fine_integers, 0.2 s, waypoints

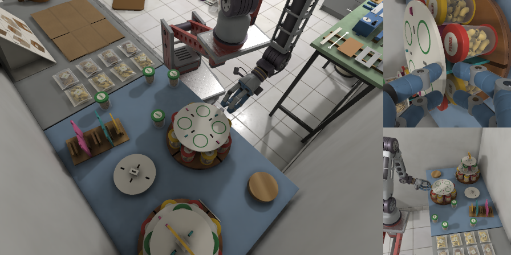R 650 -251 908, 16 -82 -55, -13 53 -84, 11, tips 18 -13 146, 18 14 146, -18 14 147, -18 -13 146. Base. Camera 971 -628 1543, -41 28 -87, 47 88 7
65036,-25129,90815,-2887,26748,-14538,1100,1795,-1295,14593,1842,1405,14612,-1842,1408,14658,-1842,-1309,14630,0,0,0

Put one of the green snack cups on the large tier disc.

65035,-25129,93114,-2882,26752,-14537,2311,1794,-2095,14593,1842,2105,14612,-1842,2108,14658,-1842,-2109,14630,-5,8,1
